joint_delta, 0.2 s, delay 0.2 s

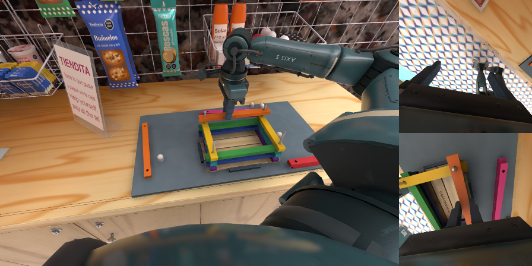R joints 83 74 -80 111 -91 93 -29, 409 -362 121, 1 0 -100, 91 -41 1, 19. L joints -18 127 27 86 125 -96 13, 420 419 337, 0 0 -100, 0 -100 0, 110. Torso joints 398. Base. Head -34 46. Camera 96 -45 475, 58 -39 -71, -56 -83 0

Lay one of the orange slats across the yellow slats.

R483501493501487479500481 B500500500
